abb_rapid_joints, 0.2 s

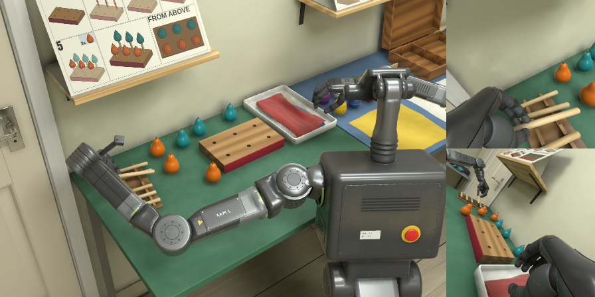R joints 112 34 -86 95 130 -36 -38, 542 55 128, 6 49 -87, 10 86 50, 26, tips 15 26 125, 21 67 126, 4 68 125, -12 68 122, -27 69 109. L joints -45 65 95 70 101 -86 -13, 280 717 73, 17 -37 -91, -91 -41 0, 5, tips 14 -37 124, 25 -56 125, 5 -57 125, -10 -43 56, -22 -41 51. Torso joints 109. Base. Camera -870 431 1083, 78 -2 -62, -3 -100 0
T_ROB_R: MoveAbsJ [111.7,34.1,-86.2,95.4,129.7,-36.0,-38.3], vmax, fine, tool0;
T_ROB_R: g_MoveTo 26.5;
T_ROB_R: Set_thumb [15.1,26.0,124.8];
T_ROB_R: Set_index [20.9,67.4,125.6];
T_ROB_R: Set_middle [4.0,67.6,125.5];
T_ROB_R: Set_ring [-12.5,68.2,121.9];
T_ROB_R: Set_little [-27.4,69.4,109.0];
T_ROB_L: MoveAbsJ [-45.3,64.7,95.5,69.8,101.1,-86.4,-12.8], vmax, fine, tool0;
T_ROB_L: g_MoveTo 4.6;
T_ROB_L: Set_thumb [14.5,-37.0,124.0];
T_ROB_L: Set_index [24.6,-56.0,125.3];
T_ROB_L: Set_middle [5.4,-57.3,124.8];
T_ROB_L: Set_ring [-10.4,-42.9,55.6];
T_ROB_L: Set_little [-22.0,-41.5,51.0];
Set_torso [109.0];
Set_base [0.0,0.0,0.0];

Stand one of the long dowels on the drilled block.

T_ROB_R: MoveAbsJ [111.5,34.0,-86.2,95.3,129.7,-36.0,-38.4], vmax, fine, tool0;
T_ROB_R: g_MoveTo 26.9;
T_ROB_R: Set_index [20.9,68.1,125.5];
T_ROB_R: Set_middle [4.3,67.1,125.3];
T_ROB_R: Set_ring [-12.3,67.7,121.7];
T_ROB_R: Set_little [-27.5,69.5,108.9];
T_ROB_L: MoveAbsJ [-45.5,64.9,95.9,69.6,101.0,-86.7,-12.6], vmax, fine, tool0;
T_ROB_L: g_MoveTo 0.0;
T_ROB_L: Set_thumb [18.1,-64.4,111.3];
T_ROB_L: Set_index [21.1,-42.3,119.6];
T_ROB_L: Set_middle [5.1,-44.4,118.2];
T_ROB_L: Set_ring [-10.7,-43.4,55.4];
T_ROB_L: Set_little [-21.6,-41.4,50.9];
Set_base [0.1,-0.1,0.0];
